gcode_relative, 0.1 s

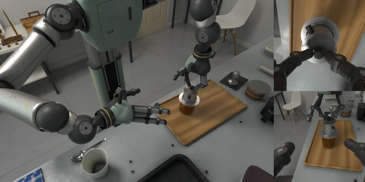R 495 -160 232, -2 98 -21, 100 2 1, 78, tips 0 -49 145, 23 101 130, 0 47 146, -23 102 130. L 529 72 172, -2 0 -100, 100 -7 -2, 16, tips 0 16 144, 23 -79 145, 0 -17 146, -23 -79 145. Base. Camera 793 -413 661, -57 42 -71, 63 77 -5

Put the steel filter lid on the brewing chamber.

T2 G91 G1 X-3.3 Y0.9 Z9.9 A0.0 B0.0 C0.0 S33.9
T2 M100 (thumb) 0.0 2.3 -0.1
T2 M100 (index) 0.0 -5.7 -3.6
T2 M100 (middle) 0.0 -1.4 0.0
T2 M100 (ring) 0.0 -5.0 -3.0
